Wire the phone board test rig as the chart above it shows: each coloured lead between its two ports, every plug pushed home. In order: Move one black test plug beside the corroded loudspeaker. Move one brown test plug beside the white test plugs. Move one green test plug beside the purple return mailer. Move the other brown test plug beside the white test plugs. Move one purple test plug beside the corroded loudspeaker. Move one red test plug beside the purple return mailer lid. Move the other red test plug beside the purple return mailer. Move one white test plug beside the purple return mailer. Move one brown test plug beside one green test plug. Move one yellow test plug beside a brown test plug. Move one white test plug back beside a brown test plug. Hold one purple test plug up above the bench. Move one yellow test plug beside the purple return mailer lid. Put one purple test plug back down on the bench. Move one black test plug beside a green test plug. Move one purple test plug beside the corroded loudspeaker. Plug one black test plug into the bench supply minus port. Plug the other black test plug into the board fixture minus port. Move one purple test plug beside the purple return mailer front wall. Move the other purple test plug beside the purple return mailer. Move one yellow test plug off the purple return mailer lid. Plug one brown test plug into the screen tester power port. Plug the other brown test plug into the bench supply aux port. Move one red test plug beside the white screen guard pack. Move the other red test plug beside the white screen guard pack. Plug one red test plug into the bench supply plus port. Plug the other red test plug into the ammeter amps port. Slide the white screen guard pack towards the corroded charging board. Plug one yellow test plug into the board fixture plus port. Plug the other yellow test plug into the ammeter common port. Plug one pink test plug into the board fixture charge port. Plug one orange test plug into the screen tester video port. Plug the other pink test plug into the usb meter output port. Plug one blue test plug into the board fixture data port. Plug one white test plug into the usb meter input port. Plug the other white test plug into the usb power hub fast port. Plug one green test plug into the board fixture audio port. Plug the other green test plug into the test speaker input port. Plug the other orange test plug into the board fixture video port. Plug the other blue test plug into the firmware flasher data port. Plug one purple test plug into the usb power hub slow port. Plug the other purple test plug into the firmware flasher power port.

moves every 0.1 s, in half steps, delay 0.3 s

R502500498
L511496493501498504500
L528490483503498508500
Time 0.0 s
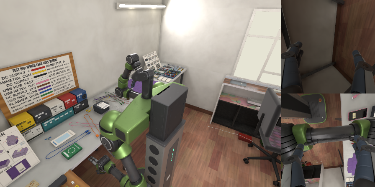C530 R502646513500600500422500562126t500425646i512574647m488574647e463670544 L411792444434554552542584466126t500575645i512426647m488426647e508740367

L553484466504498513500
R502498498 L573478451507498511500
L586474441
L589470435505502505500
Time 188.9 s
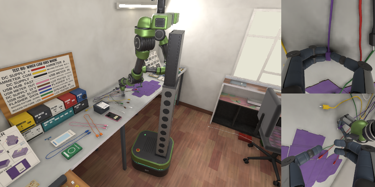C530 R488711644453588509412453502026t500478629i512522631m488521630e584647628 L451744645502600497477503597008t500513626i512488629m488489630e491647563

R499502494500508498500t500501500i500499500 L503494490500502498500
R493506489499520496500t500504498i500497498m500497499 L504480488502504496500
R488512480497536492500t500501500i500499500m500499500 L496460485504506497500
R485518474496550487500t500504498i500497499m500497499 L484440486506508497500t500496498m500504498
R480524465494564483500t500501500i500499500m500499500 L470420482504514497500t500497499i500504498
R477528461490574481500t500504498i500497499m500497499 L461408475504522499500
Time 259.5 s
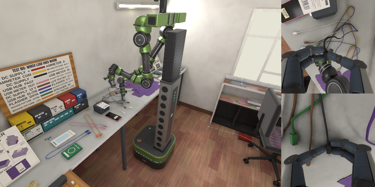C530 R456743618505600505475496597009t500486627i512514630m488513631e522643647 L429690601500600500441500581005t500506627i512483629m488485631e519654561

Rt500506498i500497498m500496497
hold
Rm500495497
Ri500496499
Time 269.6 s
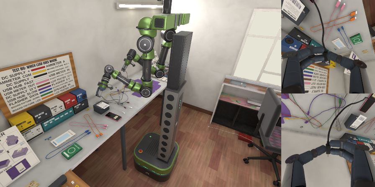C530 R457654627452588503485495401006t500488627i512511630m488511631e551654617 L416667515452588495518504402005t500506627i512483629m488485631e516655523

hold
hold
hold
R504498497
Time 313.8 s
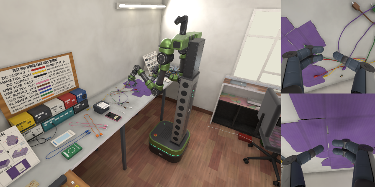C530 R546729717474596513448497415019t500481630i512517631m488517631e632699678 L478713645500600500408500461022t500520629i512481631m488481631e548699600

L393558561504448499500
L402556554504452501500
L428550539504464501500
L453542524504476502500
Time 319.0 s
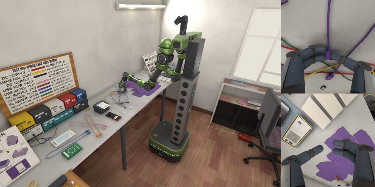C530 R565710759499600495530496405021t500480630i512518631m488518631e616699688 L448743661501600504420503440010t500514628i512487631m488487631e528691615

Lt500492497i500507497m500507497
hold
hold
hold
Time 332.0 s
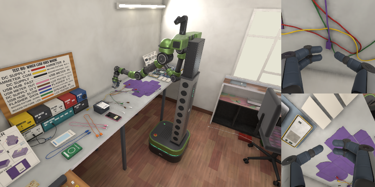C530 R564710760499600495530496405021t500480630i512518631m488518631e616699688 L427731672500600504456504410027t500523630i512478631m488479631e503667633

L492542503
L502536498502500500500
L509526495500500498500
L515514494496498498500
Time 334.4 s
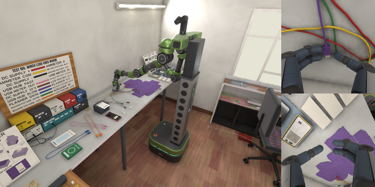C530 R564710760499600495530496405021t500480630i512518631m488518631e616699688 L426743673499600504456503410025t500521629i512479631m488479631e500662636

Li500505500m500505500
Li500500499m500505500
Lm500505500
Lt500502502i500498500m500505500
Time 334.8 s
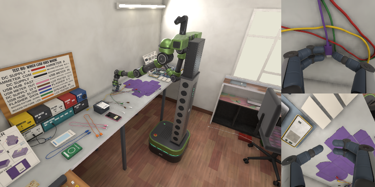C530 R564710759499600495530496405021t500480630i512518631m488518631e616699688 L426743673499600504456503410017t500519628i512484631m488485631e500662636

Lt500502502m500505500
Lm500505500
Lm500505500
Li500501500m500501500
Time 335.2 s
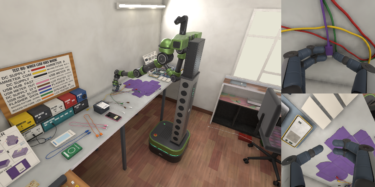C530 R564710760499600495530496405021t500480630i512518631m488518631e616699688 L426743673499600504456503410016t500520627i512484630m488491631e500662636

Lt500498500i500504498m500502498
Lt500494498i500506497m500504496
Lt500493498i500506497m500506496
Lm500505497
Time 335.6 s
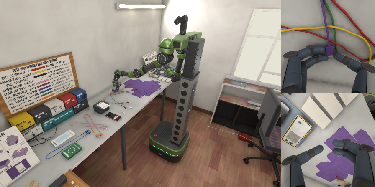C530 R564710760499600495530496405021t500480630i512518631m488518631e616699688 L426743673499600504456503410015t500521627i512484631m488494631e500662636

hold
hold
hold
hold
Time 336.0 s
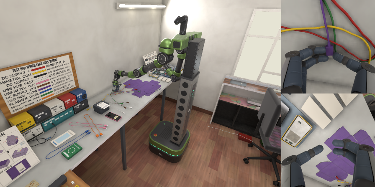C530 R564710759499600495530496405021t500480630i512518631m488518631e616699688 L426743673499600504456503410011t500519626i512487629m488494630e500662636

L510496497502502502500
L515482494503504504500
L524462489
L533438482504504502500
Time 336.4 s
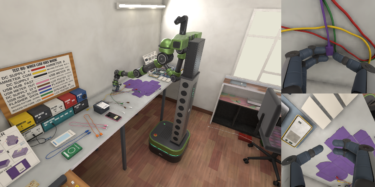C530 R564710760499600495530496405021t500480630i512518631m488518631e616699688 L426743673499600504456504410011t500519626i512487629m488494630e500662635

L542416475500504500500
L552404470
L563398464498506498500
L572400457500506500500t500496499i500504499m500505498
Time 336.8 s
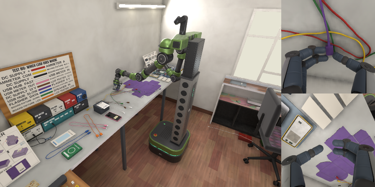C530 R564710760499600495530496405021t500480630i512518631m488518631e616699688 L430737672497600506454504411011t500519627i512487629m488494630e506671631

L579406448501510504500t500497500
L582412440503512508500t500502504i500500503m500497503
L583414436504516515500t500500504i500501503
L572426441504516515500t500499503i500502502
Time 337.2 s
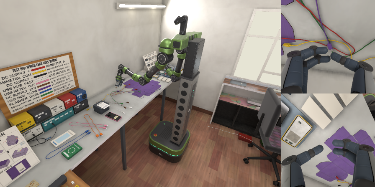C530 R564710760499600495530496405021t500480630i512518631m488518631e616699688 L439721666497600506451504413001t500513625i512491628m488500627e515680625

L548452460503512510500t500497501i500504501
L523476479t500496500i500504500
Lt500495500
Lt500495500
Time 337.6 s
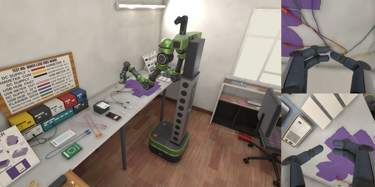C530 R564710760499600495530496405021t500480630i512518631m488518631e616699688 L452708657490599509444502417002t500513629i512493630m488497630e526689617

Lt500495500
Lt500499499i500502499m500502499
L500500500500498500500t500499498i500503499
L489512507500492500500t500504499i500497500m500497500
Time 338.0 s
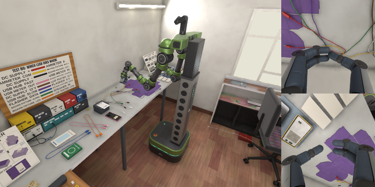C530 R564710760499600495530496405021t500480630i512518631m488518631e616699688 L453707655489599509442501418000t500508629i512496630m488496630e528691615

L474526517500484498500t500511501i500488501m500488501
L454544528501474496500t500514501i500483501m500482501
L439556538501468494500t500512501i500485500
L432568542499460490500i500491500
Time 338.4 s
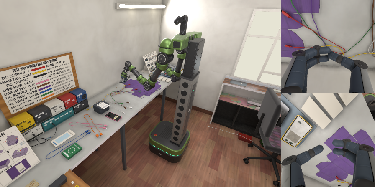C530 R564710760499600495530496405021t500480630i512518631m488518631e616699688 L453707655489599509443501418000t500508628i512497630m488497630e528690616

L434576540500456488500
L441574535500456486500
L450568528500460488500
L461556523499470492500
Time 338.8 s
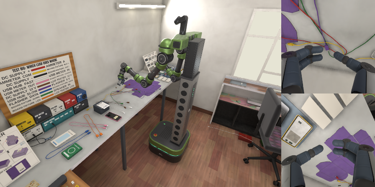C530 R564710760499600495530496405021t500480630i512518631m488518631e616699688 L443717662492599507461503408026t500522630i512480631m488479631e520685621

L471546519499480494500
L484528512
hold
L498504500500498500500
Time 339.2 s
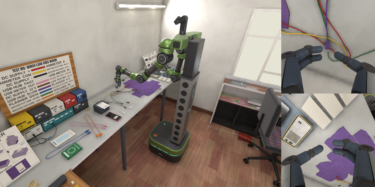C530 R564710760499600495530496405021t500480630i512518631m488518631e616699688 L434728667498600505481504402027t500523630i512479631m488479631e509675628

hold
L500498498
hold
hold
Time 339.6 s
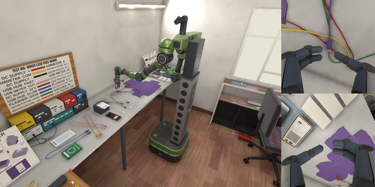C530 R564710760499600495530496405021t500480630i512518631m488518631e616699688 L433731668499600504484504401027t500523630i512479631m488479631e505671631

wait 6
L506510497500492500500
L511524495500486500500
L511538495500484500500
L511544495500486500500
L506542497500490500500
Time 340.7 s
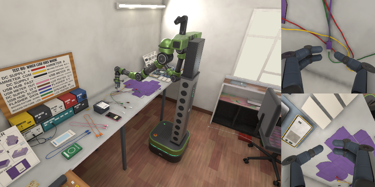C530 R564710760499600495530496405021t500480630i512518631m488518631e616699688 L433731668499600504485504401027t500523630i512479631m488479631e505670631

L504536497
L502530498
L502524498
L502516498
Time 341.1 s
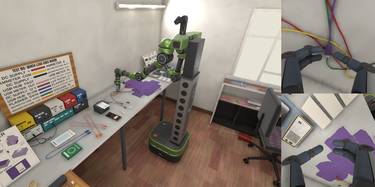C530 R564710760499600495530496405021t500480630i512518631m488518631e616699688 L434738668499600504493504400027t500523630i512479631m488479631e504670631

hold
hold
hold
Lt500496500i500504500m500505500
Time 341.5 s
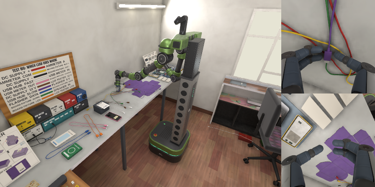C530 R564710760499600495530496405021t500480630i512518631m488518631e616699688 L434743668499600504494504400027t500522630i512479631m488479631e504668632

Lt500495500i500505500
Li500505500m500505500
Lt500495501i500505500m500506500
Lt500496501i500505500m500505500
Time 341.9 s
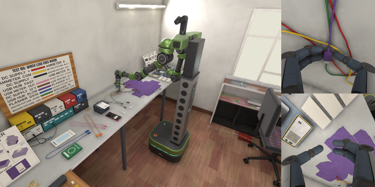C530 R564710760499600495530496405021t500480630i512518631m488518631e616699688 L434743668498600504494504400026t500522629i512479631m488479631e504668632

Lt500495500i500505500m500506499
Lt500501500i500505500m500500499
Lt500496498i500502499m500504498
Lt500493496i500505497m500506497
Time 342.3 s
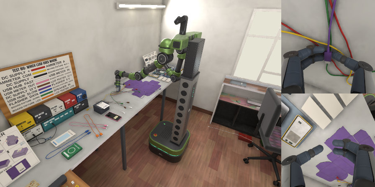C530 R564710760499600495530496405021t500480630i512518631m488518631e616699688 L434743668498600504494504400014t500516630i512484631m488485631e504668632

Lt500490494i500506496m500508496
hold
Lt500495498i500503499m500506498
Lt500495498
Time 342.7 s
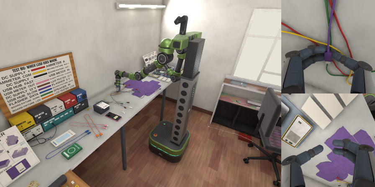C530 R564710760499600495530496405021t500480630i512518631m488518631e616699688 L434743668499600504494504400012t500515629i512486631m488486631e504668632

hold
hold
hold
L502490498502502502500
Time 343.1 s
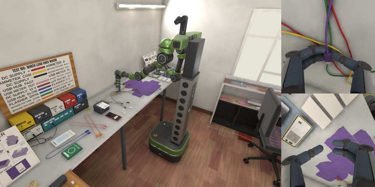C530 R564710760499600495530496405021t500480630i512518631m488518631e616699688 L434743668499600504494504400010t500514629i512487630m488486631e504669632

L502480498503502504500
L506472497505504505500
L511468493503506504500
L522468489502510502500
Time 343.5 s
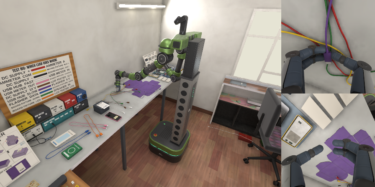C530 R564710760499600495530496405021t500480630i512518631m488518631e616699688 L434742668498600504494504400011t500514629i512487630m488487631e504669632

L533470482500512500500
L541472477498516500500
L546474474498518500500t500494497i500504498m500506497
L548478468500520500500t500493497
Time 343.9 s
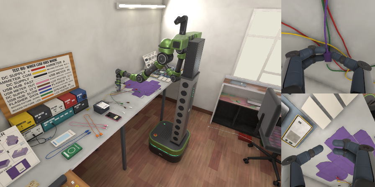C530 R564710760499600495530496405021t500480630i512518631m488518631e616699688 L436738667496600506490506401011t500514629i512487630m488487631e508674629

L551482464500522500500t500492496i500505497m500507496
L552486458500524500500
L554488457498524500500
L556496453498522500500i500505498
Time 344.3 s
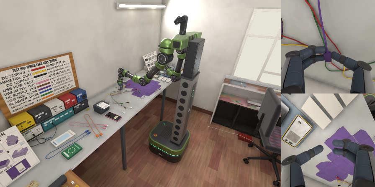C530 R564710760499600495530496405021t500480630i512518631m488518631e616699688 L443734663497600506480506402010t500514629i512487630m488486631e515681624

L557504451498522498500
L555514451498520498500
L551522452496520498500
L544530455496520498500
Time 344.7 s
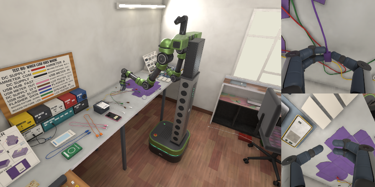C530 R564710760499600495530496405021t500480630i512518631m488518631e616699688 L452732656497600506467505406010t500514629i512487630m488487631e525689617

L537534460498520498500
L528534467498516498500
L521534475500514500500
L514532482500510500500
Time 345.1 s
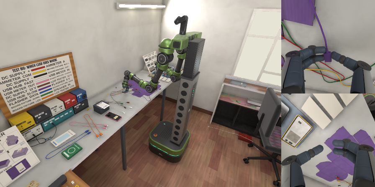C530 R564710760499600495530496405021t500480630i512518631m488518631e616699688 L459735649499600505458504409010t500514629i512487630m488487631e534694610

L512530487500508500500
L507520493
hold
hold
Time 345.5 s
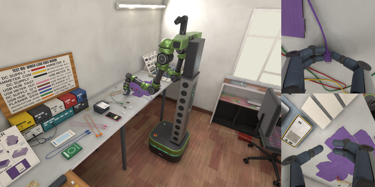C530 R564710760499600495530496405021t500480630i512518631m488518631e616699688 L463742644500600505450504413010t500514629i512487630m488487631e539696605

hold
R500504486500510502500 Lt500494497i500504498m500506497
R500510472499520506500 Lt500500499i500499499m500501498
R498518449499538510500 L502502498t500507501i500494500m500495499
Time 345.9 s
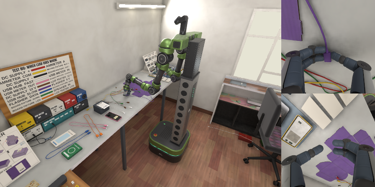C530 R564710760499600495530496405021t500480630i512518631m488518631e616699688 L463743644500600504449504414010t500513628i512487630m488486631e540697604

R499526429498552514500 L502500496t500509502i500492501m500493500
R498534409500566518500 Lt500510502i500492501m500493500
R497540395501578520500 L502498496t500510502i500496500
R497542385503584523500 L502496498t500508502m500498500
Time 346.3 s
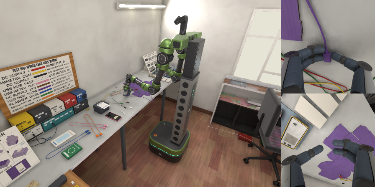C530 R564712755495600495518496402021t500480630i512518631m488518631e618700685 L463743644500600504449504414014t500515627i512484630m488484630e540697604

R497542385505586523500 L502488498t500506502
R497540395507580521500 L500470498t500504502
R498536407510570517500 L499448494501500504500t500501501
R499528429508556513500 L496422485503496508500t500497500
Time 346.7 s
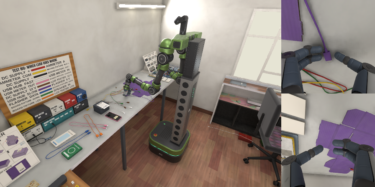C530 R563718738483598501476497403021t500480630i512518631m488518631e629699674 L464743644500600504449504414029t500524629i512478630m488478630e540697604

R499520447507540511500 L493408475504492515500t500496499
R500510470503524506500 L490420466504490519500
R500504484 L489444462503490521500
L492470471502492516500
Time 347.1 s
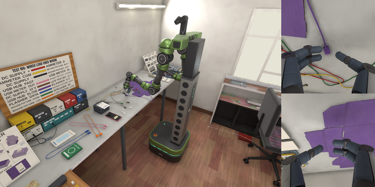C530 R562724725476596513444497417021t500480630i512518631m488518631e641697672 L463736643499600505449504414031t500526630i512478630m488478630e540697604

hold
hold
L500498498
hold
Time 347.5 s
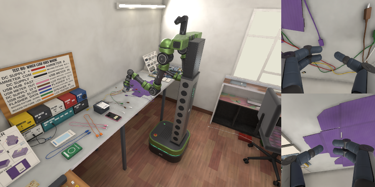C530 R562725721475595517436497423021t500480630i512518631m488518631e643697674 L461725637487599507454500411028t500523629i512478630m488478630e542697602

hold
R502496498 L502496498
R502490498e498490500 L502490498e498490502
R502478498e498480500 L502478500e498478502
R500466500e498464500 L500464500e498464502
R500452500e498454500 L500452500e498452502
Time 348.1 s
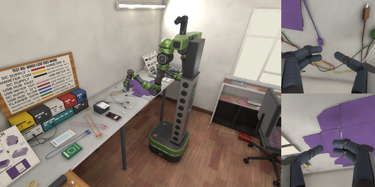C530 R562725721475595517436497423021t500480630i512518631m488518631e643697674 L461725637486599507454500411028t500523629i512478630m488478630e543698601

R502440500e496448501 L502440498e498446502
R502432498e494446501 L502434498e496444501
R502436498e496446501 L502436498e498444502
R500440498e498446502 L502440500e498444502
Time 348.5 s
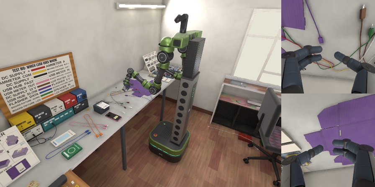C530 R562720721475595517436497423021t500480630i512518631m488518631e643693674 L461720637486599507454500411028t500523629i512478630m488478630e543693601

R500444498e498446500 L502444500e498444502
R502444500e498446500 L502442498e498444502
R502446500e498446500 L502446498e498446500
R502444500e498446500 L500444498e498446500
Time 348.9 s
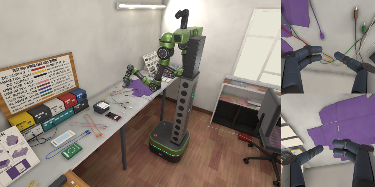C530 R562710721475595517436497423021t500480630i512518631m488518631e643684674 L461710637486599507454500411028t500523629i512478630m488478630e542684601

R502446498e498446500 L502446498e498446500
R502448498e500446500 L502446498e500446500
R502446498e500446500 L502446498e500446500
R502444498e498446500 L502444500e498444502
